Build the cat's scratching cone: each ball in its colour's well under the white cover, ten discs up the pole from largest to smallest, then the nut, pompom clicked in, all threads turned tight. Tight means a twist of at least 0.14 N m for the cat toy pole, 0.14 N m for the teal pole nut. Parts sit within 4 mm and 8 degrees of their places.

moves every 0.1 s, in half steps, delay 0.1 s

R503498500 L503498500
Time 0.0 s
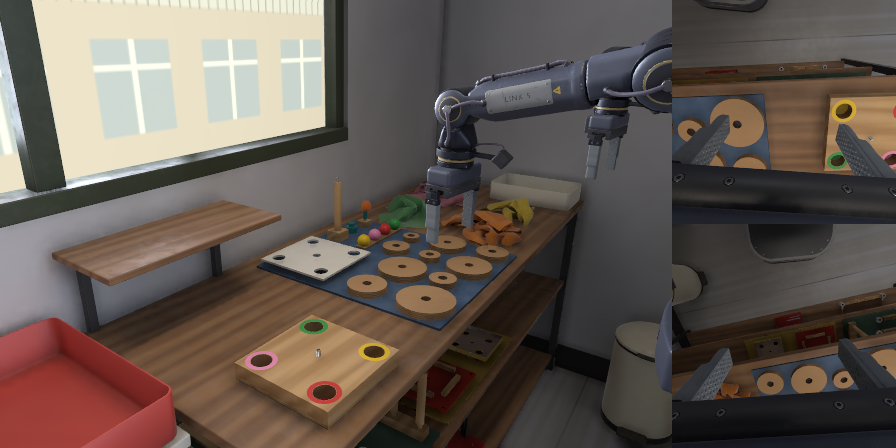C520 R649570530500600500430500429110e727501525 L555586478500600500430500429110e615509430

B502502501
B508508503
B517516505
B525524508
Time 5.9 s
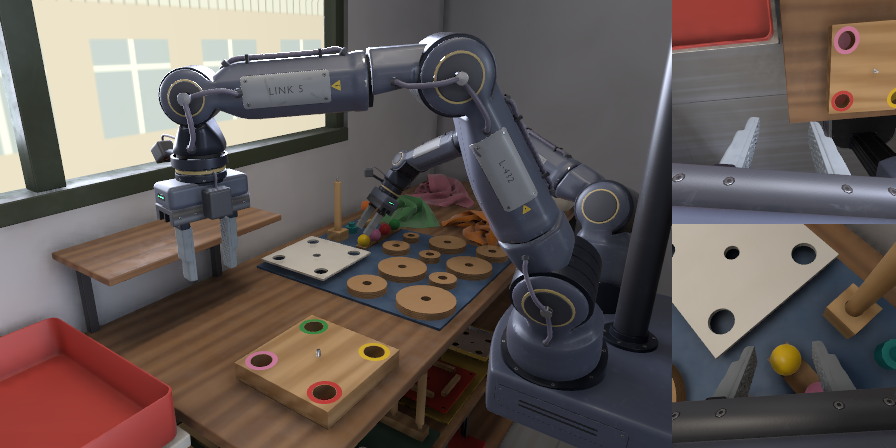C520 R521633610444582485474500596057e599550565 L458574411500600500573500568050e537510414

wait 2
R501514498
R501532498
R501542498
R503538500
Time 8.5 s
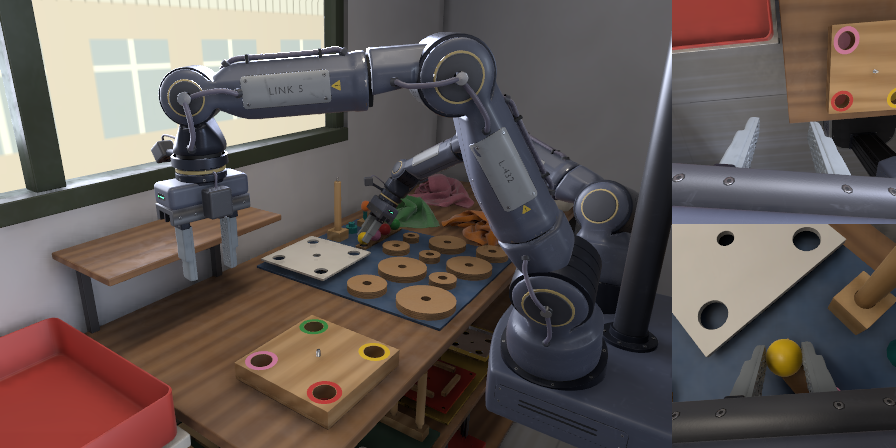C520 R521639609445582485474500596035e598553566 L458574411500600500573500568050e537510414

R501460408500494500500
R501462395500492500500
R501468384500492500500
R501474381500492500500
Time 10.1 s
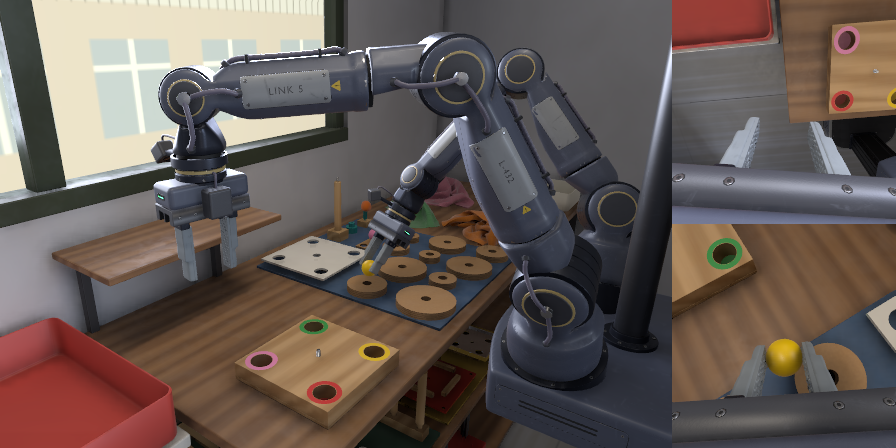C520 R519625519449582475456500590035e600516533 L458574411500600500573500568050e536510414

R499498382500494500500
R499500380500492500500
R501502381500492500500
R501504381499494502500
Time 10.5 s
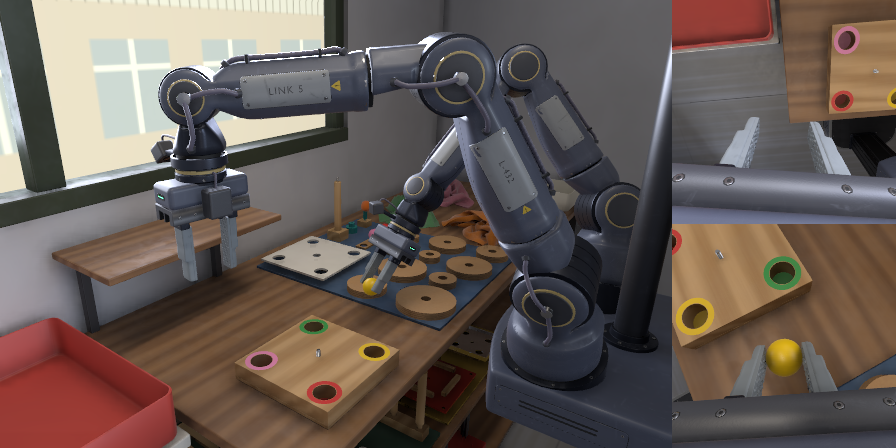C520 R519625495450582472451500587035e595515522 L458574411500600500573500568050e536510414

R502508382499494502500
R501514387500492500500
R500526399500492500500
R500540415
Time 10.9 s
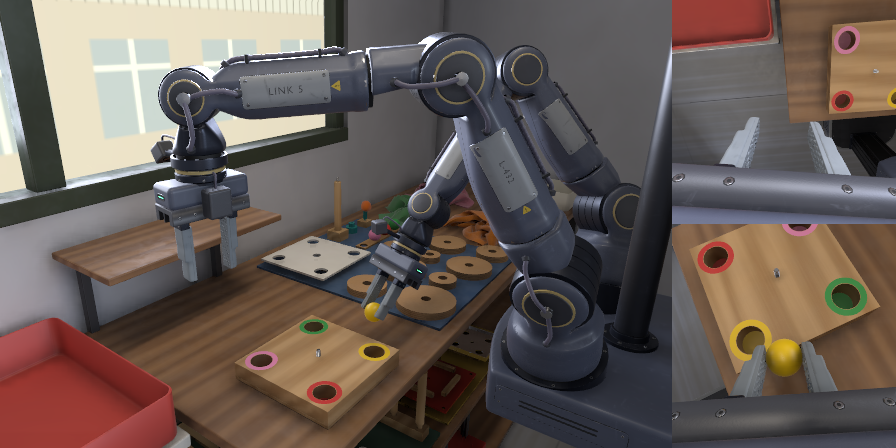C520 R518627471452582470447500585035e589516508 L458574411500600500573500568050e537510414

R502546452499498502500
R503540479
R503522497
R503508500
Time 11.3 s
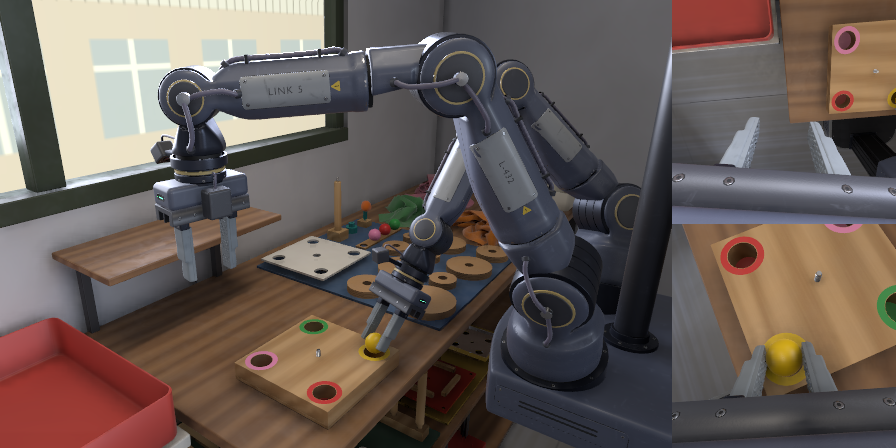C520 R518635459452582469445500584035e581523505 L458574411500600500573500568050e537510414

hold
hold
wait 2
R503498503
R503500503
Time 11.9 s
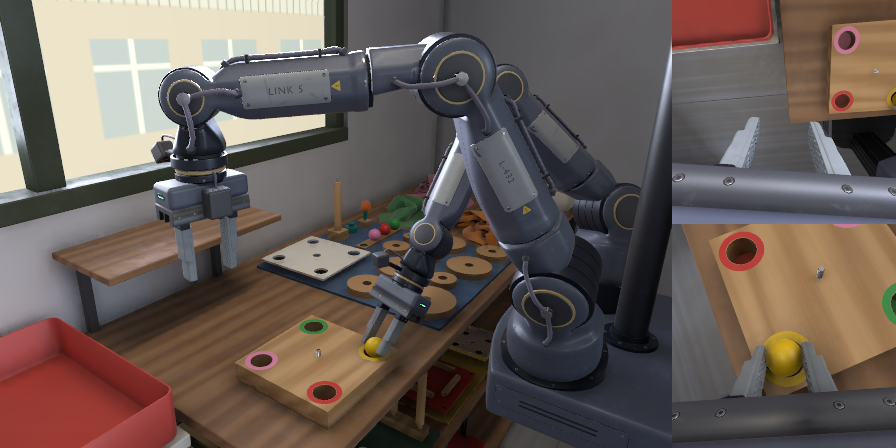C520 R518637459452582468445500584035e580524506 L458574411500600500573500568050e537510414

R503500503
hold
hold
R503498500500500500514
hold
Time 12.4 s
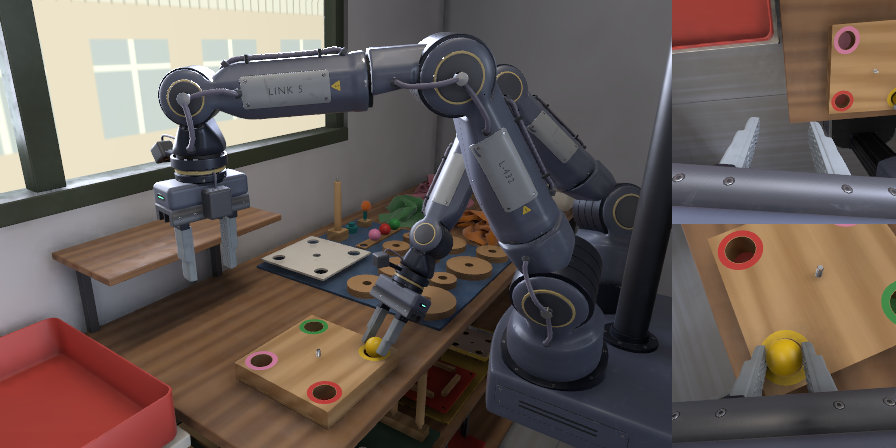C520 R518637460452582468445500584035e580524507 L458574411500600500573500568050e537510414

hold
R502498501
hold
hold
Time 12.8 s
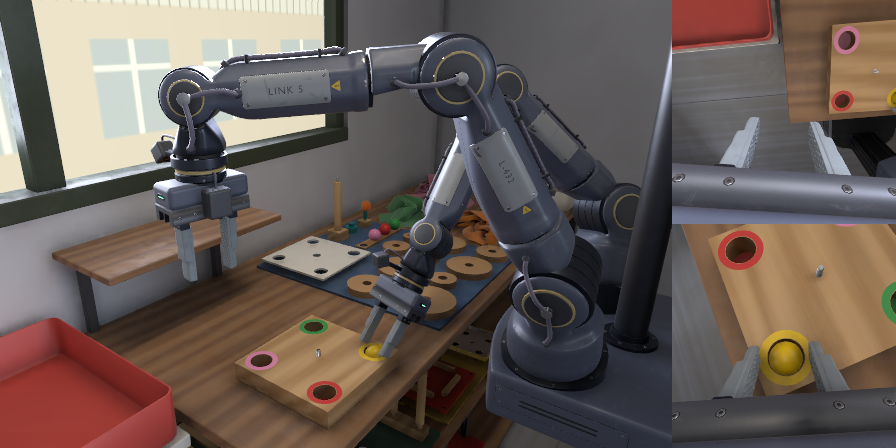C520 R518637459452582468445500584049e580524507 L458574411500600500573500568050e537510414

hold
R503480500
R503464505
R508456528500502500500
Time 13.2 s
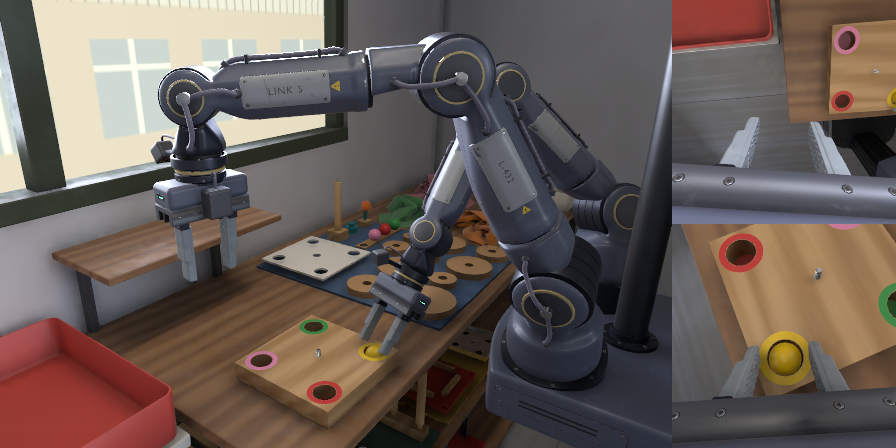C520 R518634460452582468445500584049e581523506 L458574411500600500573500568050e537510414

R511460557500504500508
R510464586500506500500
R511472603500508500500
R511478616500508500500
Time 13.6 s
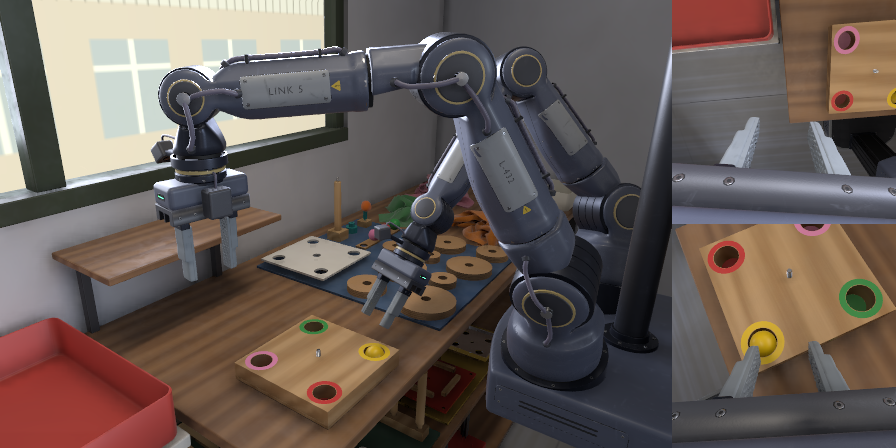C520 R520627473451582470448500585051e589516509 L458574411500600500573500568050e536510414

R509484614500508500500
R508488616500508500500
R508490616501510498500e531500556
R506492617501510498500e530502553
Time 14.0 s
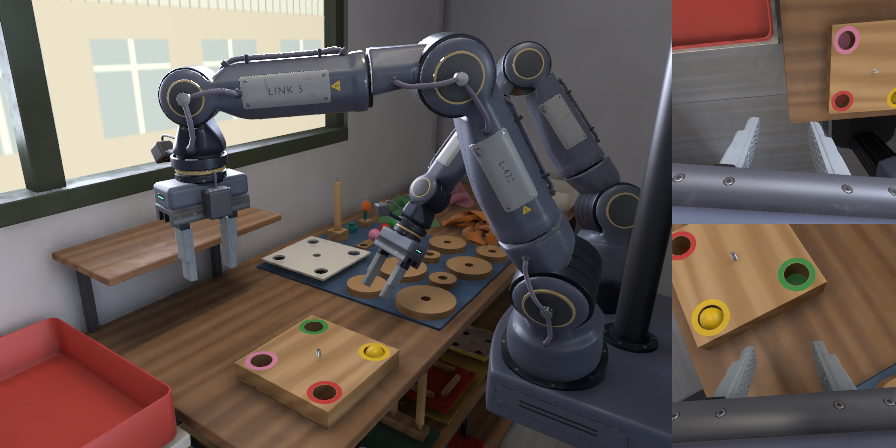C520 R521624496449582473453500588057e597514522 L458574411500600500573500568050e536510414

R506492617500510500500e529504546
R505492619502508501500
R505492619502508501500
R506494617500510500500
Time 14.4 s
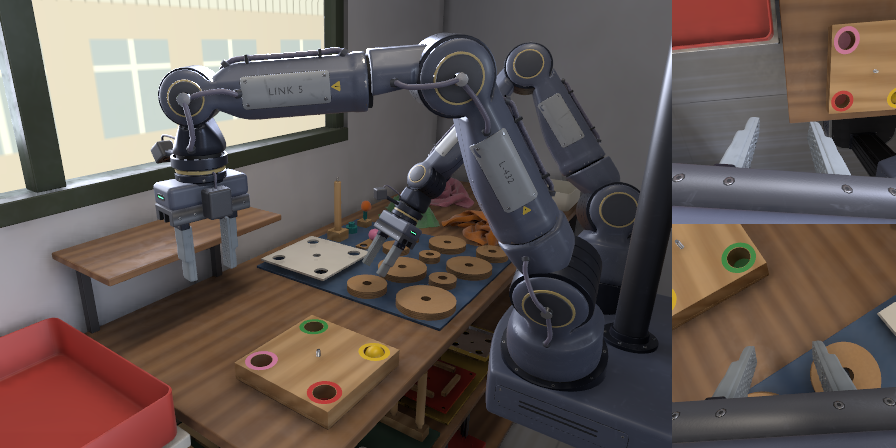C520 R522622520448582477459500591057e603514532 L458574411500600500573500568050e536510414

R506494617500510500500
R505494616500508500500
R505494619500510500500
R507496620500510500500
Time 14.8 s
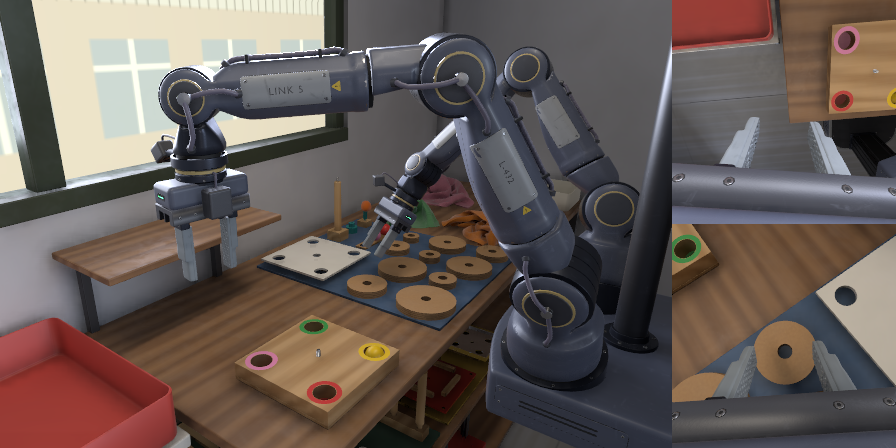C520 R523621544447582480465500594057e607516539 L458574411500600500573500568050e536510414

R508496616502510501500
R506496614500508500500
R506498617500508500500
R506500617500510500500
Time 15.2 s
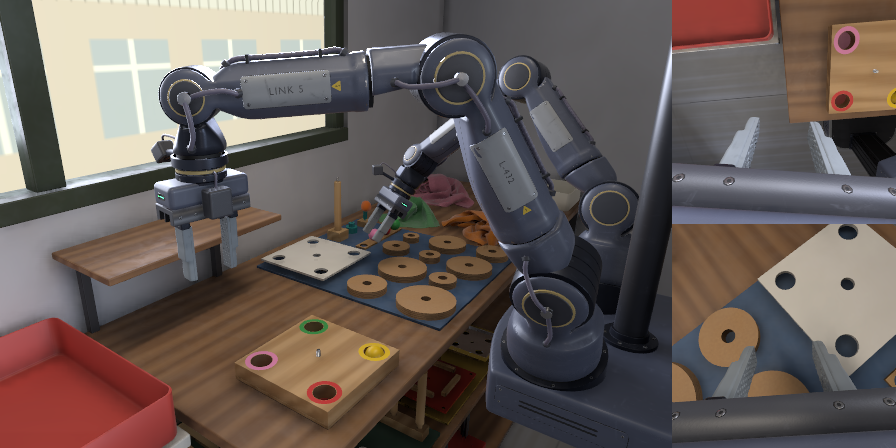C520 R524621568446582483471500596057e607521546 L458574411500600500573500568050e537510414

R508502619502510501500
R508502619502510501500
R508504616502508501500
R511508616500508500500
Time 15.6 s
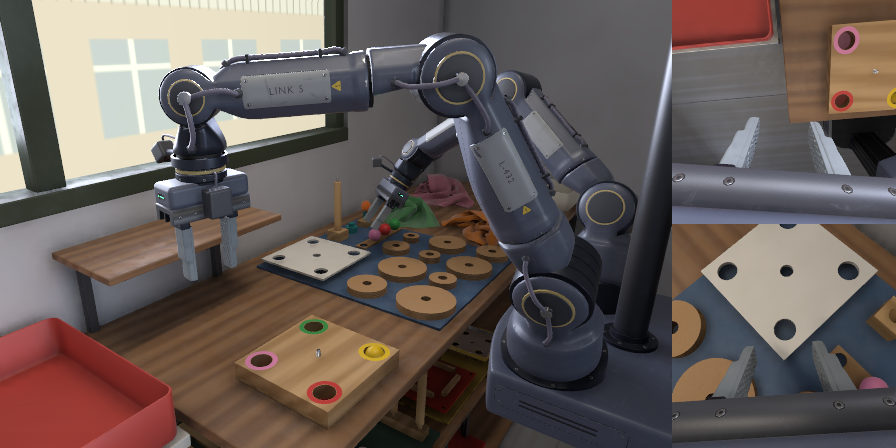C520 R525621592445582487477500597057e606528554 L458574411500600500573500568050e537510414

R513516613500508500500
R515530598
R515540580502504501500
R517548563
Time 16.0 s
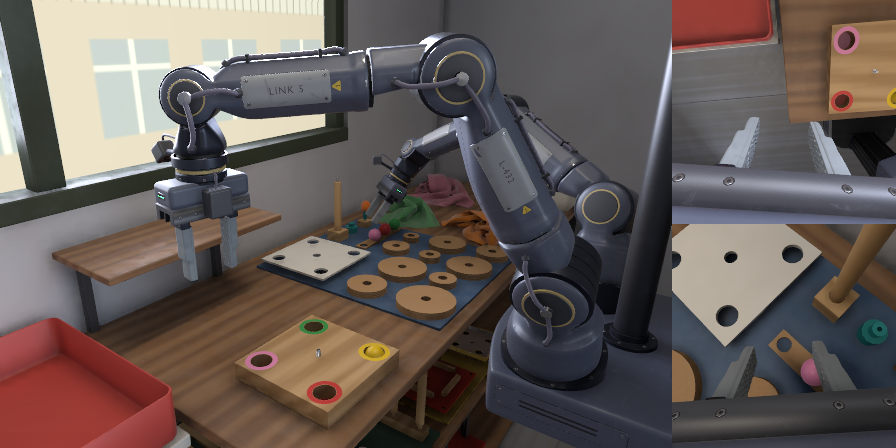C520 R528626614444582489481500598057e603542563 L458574411500600500573500568050e537510414

R516542546
R511526523
R506510508
hold
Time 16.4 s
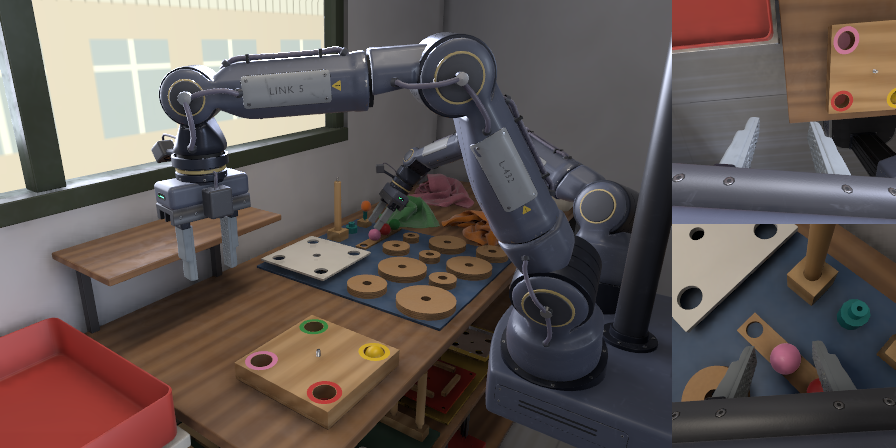C520 R530633622444582490482500598057e603553568 L458574411500600500573500568050e537510414

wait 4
R500496497
hold
R501498498
hold
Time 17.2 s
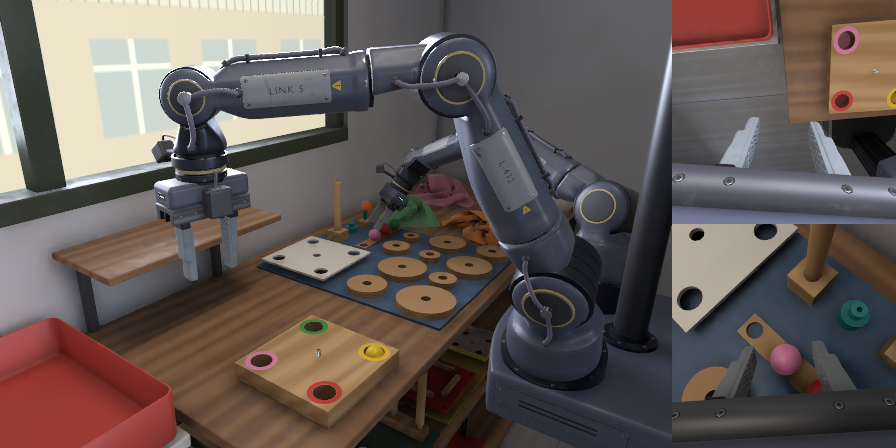C520 R530633622444582490482500598057e603553568 L458574411500600500573500568050e537510414

hold
R501514498
R501532498
R501542498
R501538498
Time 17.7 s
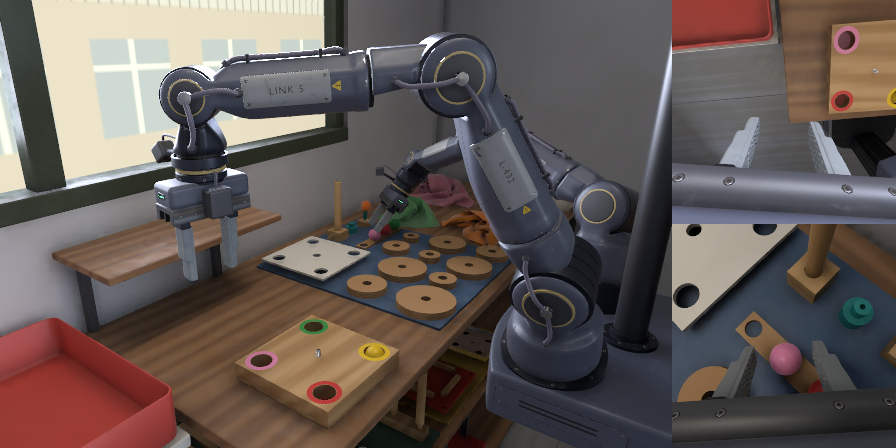C520 R530636622444582490482500598057e602555569 L458574411500600500573500568050e537510414

R501522498
R501508498
hold
R501498498500500500460
